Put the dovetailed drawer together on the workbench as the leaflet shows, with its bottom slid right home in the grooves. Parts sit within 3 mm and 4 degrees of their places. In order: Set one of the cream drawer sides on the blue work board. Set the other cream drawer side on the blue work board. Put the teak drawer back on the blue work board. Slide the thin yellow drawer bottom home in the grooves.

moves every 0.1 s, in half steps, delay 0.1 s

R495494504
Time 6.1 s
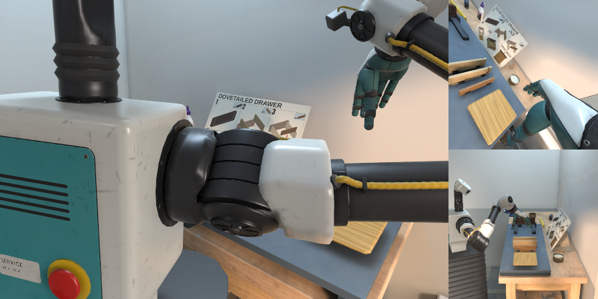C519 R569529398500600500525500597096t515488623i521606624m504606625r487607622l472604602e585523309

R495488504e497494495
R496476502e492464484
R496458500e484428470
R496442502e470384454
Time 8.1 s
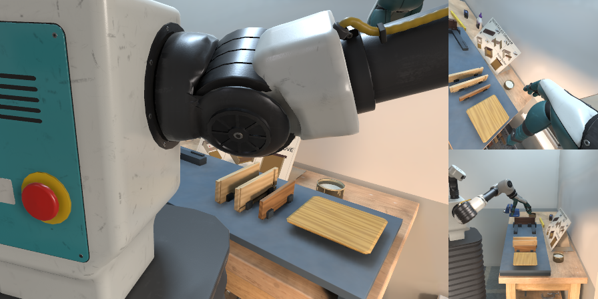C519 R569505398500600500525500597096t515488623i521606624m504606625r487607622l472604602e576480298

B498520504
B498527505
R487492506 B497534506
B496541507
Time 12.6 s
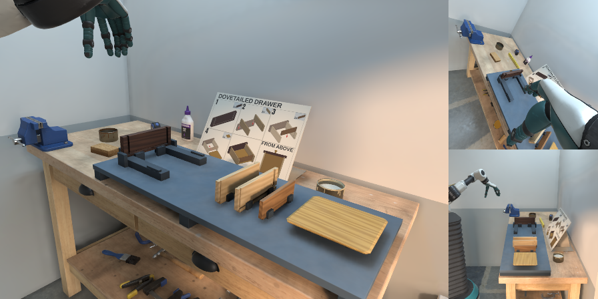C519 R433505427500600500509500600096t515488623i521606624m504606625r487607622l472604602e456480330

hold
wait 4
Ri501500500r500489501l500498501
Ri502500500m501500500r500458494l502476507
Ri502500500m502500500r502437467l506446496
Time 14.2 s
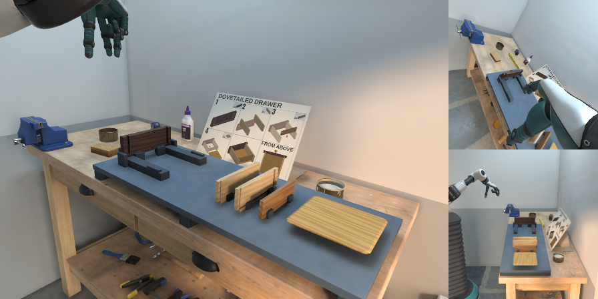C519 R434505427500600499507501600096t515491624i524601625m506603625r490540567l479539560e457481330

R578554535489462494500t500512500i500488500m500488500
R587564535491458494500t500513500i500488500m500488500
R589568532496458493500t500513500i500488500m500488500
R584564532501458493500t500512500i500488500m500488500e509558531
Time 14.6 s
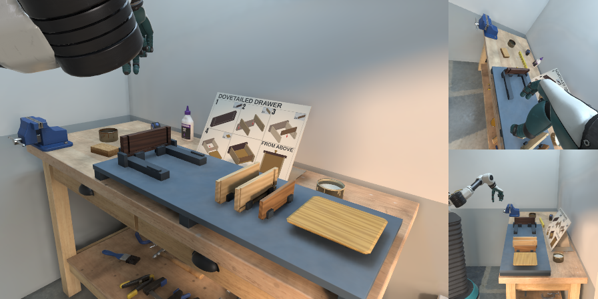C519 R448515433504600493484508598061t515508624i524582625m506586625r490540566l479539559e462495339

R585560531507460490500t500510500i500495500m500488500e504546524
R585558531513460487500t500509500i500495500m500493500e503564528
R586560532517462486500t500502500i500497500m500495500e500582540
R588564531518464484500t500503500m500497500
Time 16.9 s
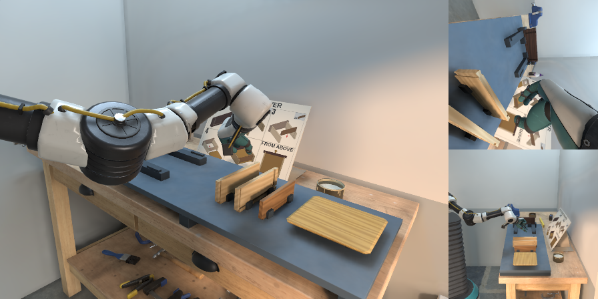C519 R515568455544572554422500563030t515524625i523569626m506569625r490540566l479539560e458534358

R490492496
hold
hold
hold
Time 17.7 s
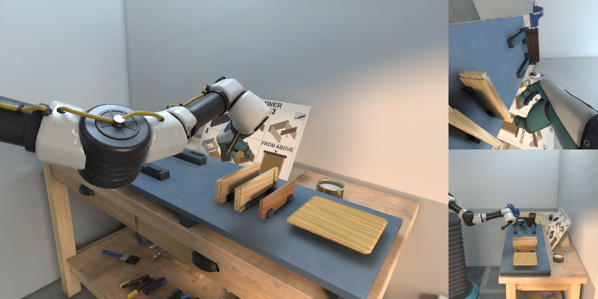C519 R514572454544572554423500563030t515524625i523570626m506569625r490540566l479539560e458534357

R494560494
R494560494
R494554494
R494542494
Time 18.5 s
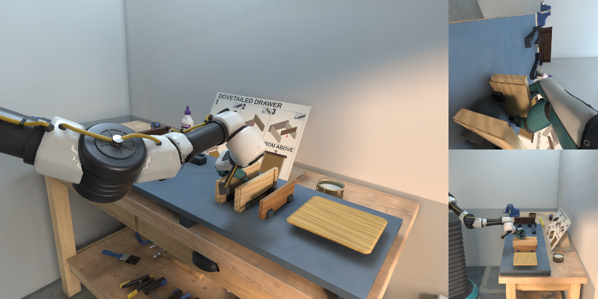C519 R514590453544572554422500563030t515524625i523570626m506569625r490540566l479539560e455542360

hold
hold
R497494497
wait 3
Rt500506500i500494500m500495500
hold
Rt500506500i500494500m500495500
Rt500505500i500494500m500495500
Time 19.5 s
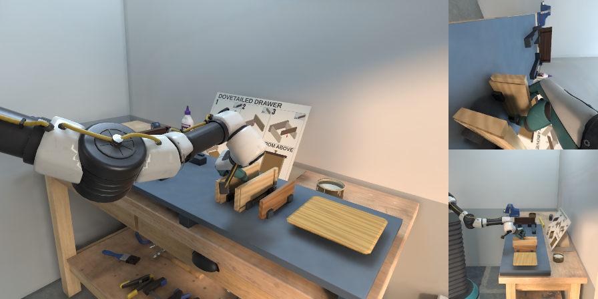C519 R514590453544572554422500563022t515528625i523565626m506566625r490540566l479539560e455542360

Rt500505500i500494500m500495500
Rt500505500i500494500m500495500
Rt500505500i500493500m500495500
Rt500501500i500498500m500495500
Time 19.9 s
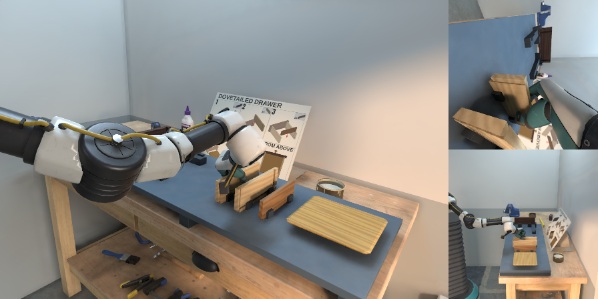C519 R514590453544572554422500563010t515534625i524559626m506560626r490540566l479539560e455542360

Rt500502499i500497499m500499500
Rt501510497i499494498m500498498l500500499
Rt502517495i499491497m500495497r500500497l500500497
Rt502520493i498489496m500492496l501500497
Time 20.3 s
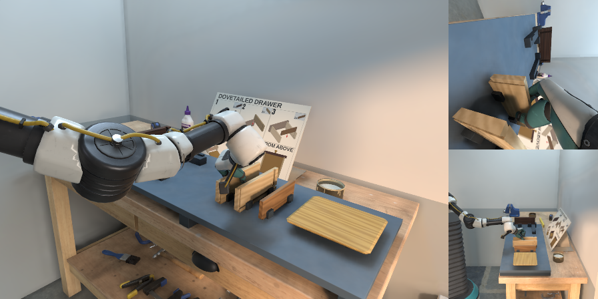C519 R514590453544572554422500563009t515534625i524557626m506558626r490540566l479539560e455542360

R496488499r500500497
R496478499r500500497l501501498
R496462499l501501498
R494452497r500500497l500500498
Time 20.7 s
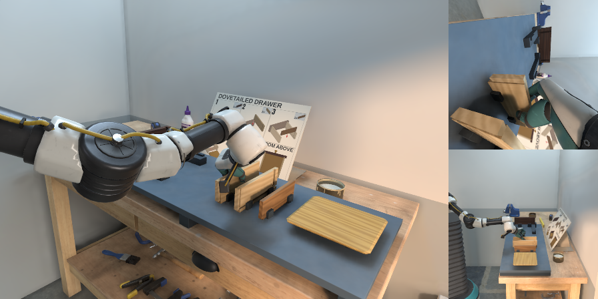C519 R514588453544572554422500563007t515536625i525557626m507558625r490540562l479539556e455541359

R496450496r500500497l500500498
R496456496
R497468497r500501498l500501498
R496482499
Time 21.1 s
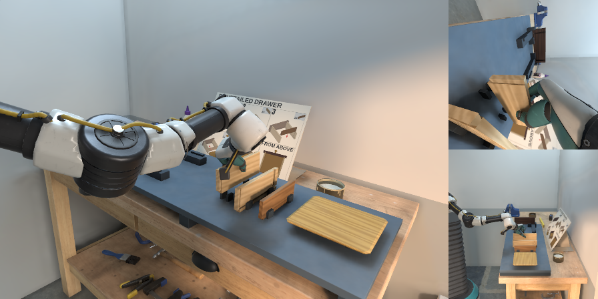C519 R514580453544572554423500563007t515536625i525557626m507558625r490540559l479540554e457538357

hold
Rt503518494r499501499l500501498
hold
R493492499500502500500
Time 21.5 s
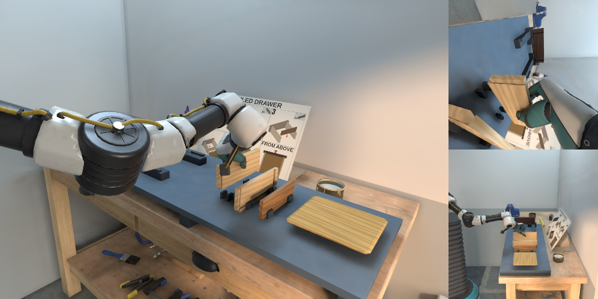C519 R514579453544572554422500563007t515536625i525557626m507558625r490541557l478541552e458537356

R482472504500510500500r500501499
R466450512499520499500
R451434519499528499500
R439430524499532499500
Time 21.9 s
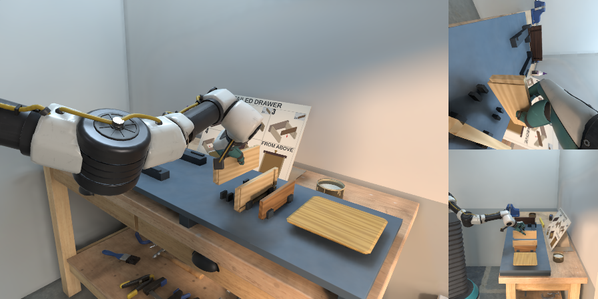C519 R512575454547572550427501568007t515536625i525557626m507558625r490542556l478542551e459534352

R432438529500532500500
R431450533499534501500
R432464534499538501500
R434474533500540500500
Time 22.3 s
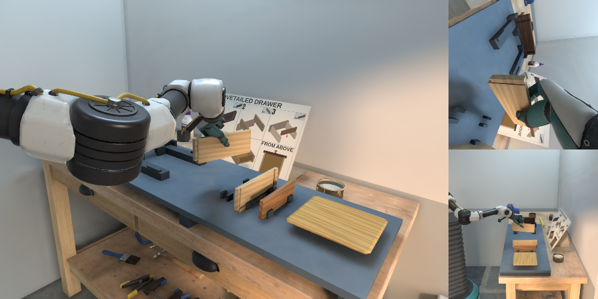C519 R500563459557573538443502582007t515536625i525557626m507558625r490542556l478542551e460530347

R434484533500540497500
R432490534500540497500
R432496534499540499500
R432498534497540500500
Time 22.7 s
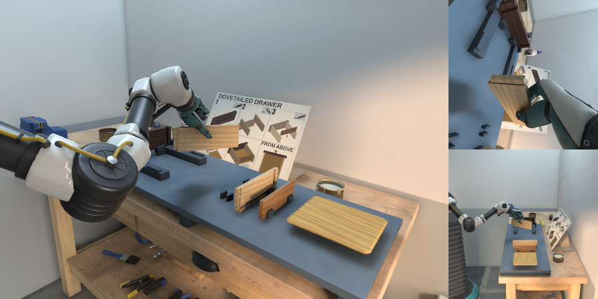C519 R488560465565573521467502594007t515535625i525557626m507558625r490542556l478542551e449553362

R432498534497540500500
R432498534496540499500
R431498533496540499500
R432498532496540499500
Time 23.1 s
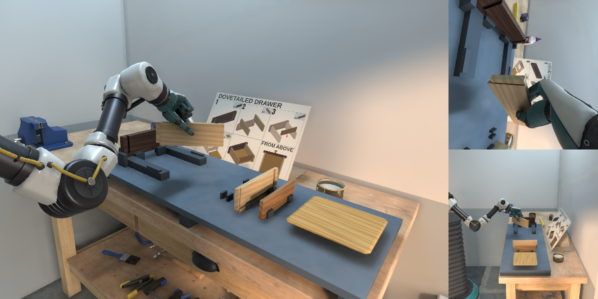C519 R474560472568573500497503600007t515536625i525557626m507558625r490542556l478542551e421567389

R432498532497540497500
R434498533496540499500
R434498533496540499500
R435498532497538500500
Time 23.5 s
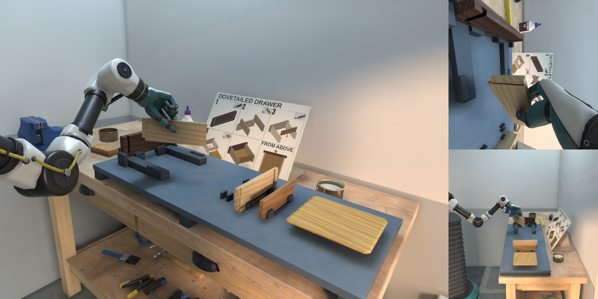C519 R461560478565573480524505597007t515536625i525557626m507558625r490542556l478542551e401564404

R435496532499538499500
R435494532499538499500
R437490530497538497500
R439490530499536499500
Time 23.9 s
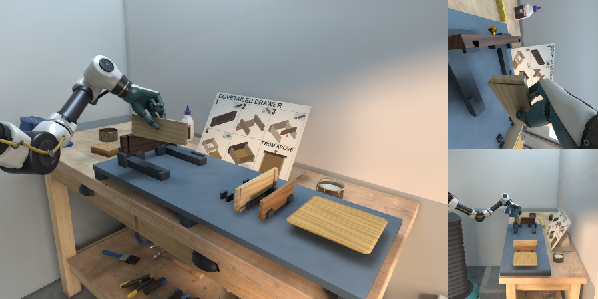C519 R448560484558573463548506587007t515536625i525557626m507558625r490542556l478542551e389555414

R451496524499530499500t504518493r500501499
R466508514500520500500
R483514506500510500500
R494510500
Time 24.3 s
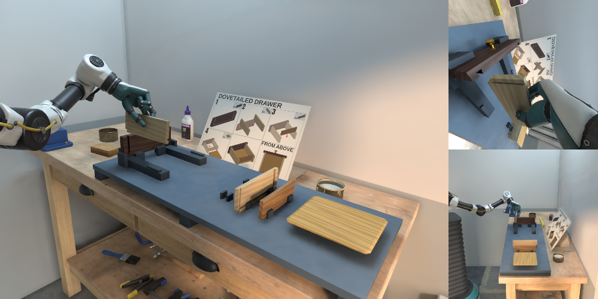C519 R440560488551572452563507577007t516536624i525557626m507558625r490543556l478542551e385547419

hold
R497498497
hold
hold
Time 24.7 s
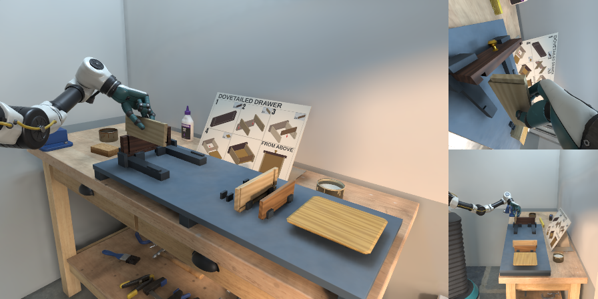C519 R439562488550572452564507576007t516536624i525557626m507558625r490543556l478542550e385547419

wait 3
R500498497
hold
Ri497488496
R497496497
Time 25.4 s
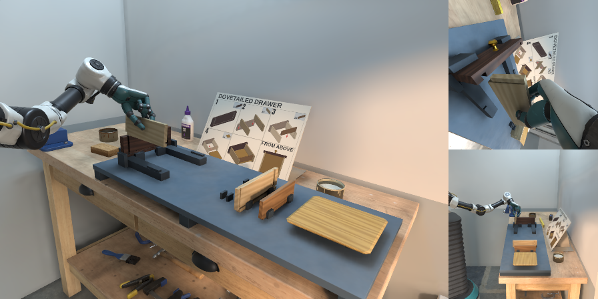C519 R440562488550572452564507576007t516536624i525557626m507558625r490543556l478542550e385547419

hold
hold
R497500497499498501500
R497504497497498503500
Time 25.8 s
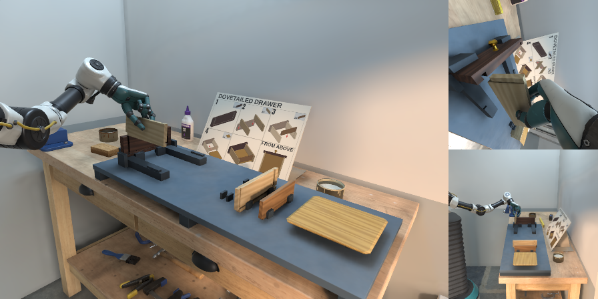C519 R440562488550572452564507576007t516536624i524557626m507558625r490543556l478542550e385547419

R497508497
R497508497
R496504499
R496500499
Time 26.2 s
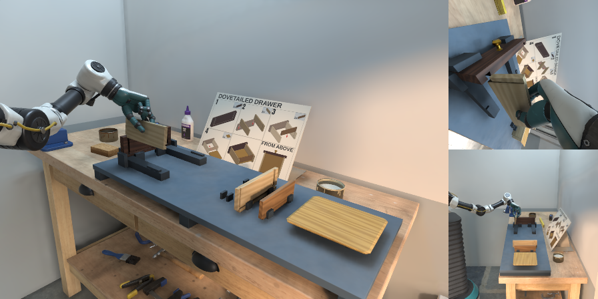C519 R440565488550572451563509577007t516536624i524557626m507558625r490543556l478542550e385548419

hold
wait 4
R496498499503498503500
R496500501506496503500
R497502500
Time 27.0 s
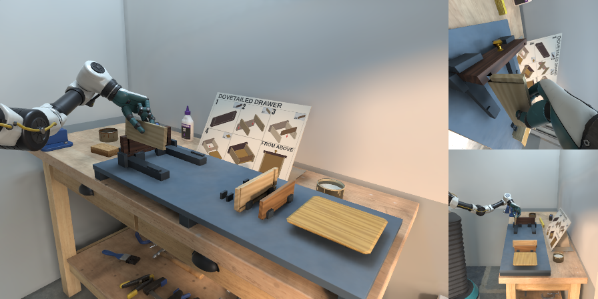C519 R439565489549573452563509578007t516536624i524557626m507558625r490543556l478542550e385549418

R496500499
R496500499
hold
R499498499500502500500
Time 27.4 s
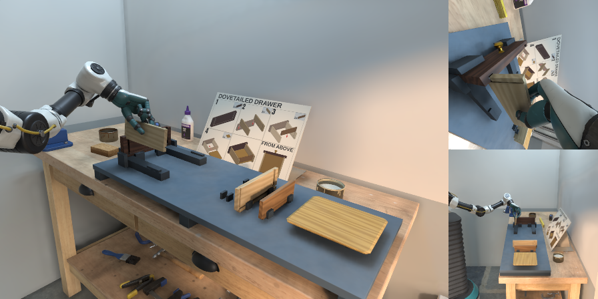C519 R439566489549574454562508578007t516535624i524557626m507558625r490543556l478542550e385549418

R499498499
R500498500500504500500
hold
R499496499501502499500
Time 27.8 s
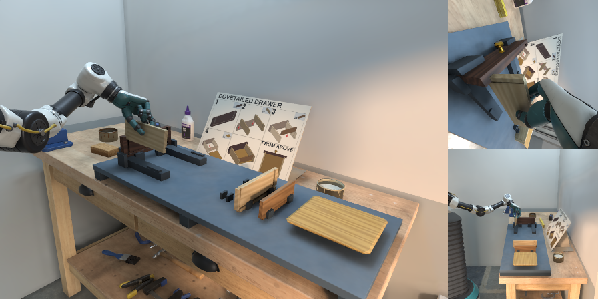C519 R439567489549574453563508577007t515535624i524557626m507558625r490543556l478542550e385549418

R496498496504502496500
R494502494507500493500
R493504493508498489500
R493508493508496486500
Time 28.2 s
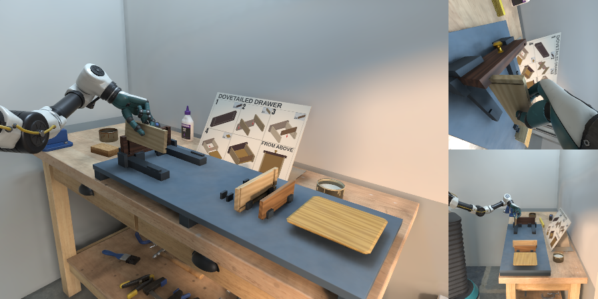C519 R439567489550574454564505577007t515535624i524557626m507558625r490543556l478542550e385550418

R491510494507496487500
R493506496504496490500
hold
hold
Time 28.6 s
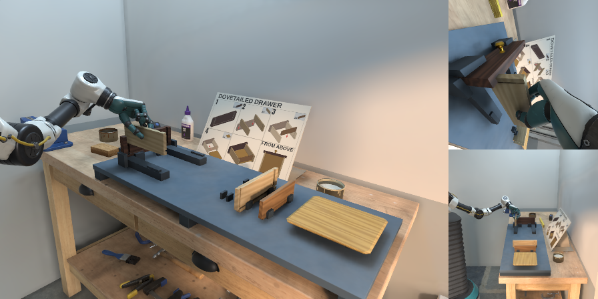C519 R438570488557571459562495579007t515535624i524557626m507558625r490543556l478542550e383556414

hold
R497504497
R497510497499500499500
R497516497
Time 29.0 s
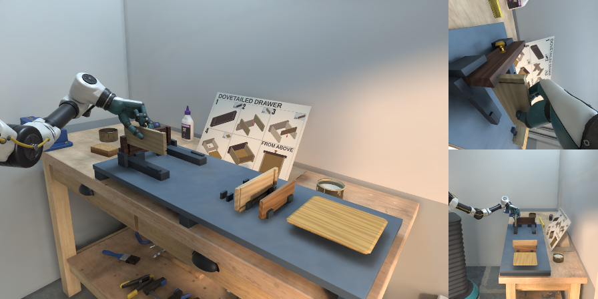C519 R438570488558571459562495579007t515535624i524557626m507558625r490543556l478542550e383557414

R499518499499500499500
R499518499
R499516499
hold
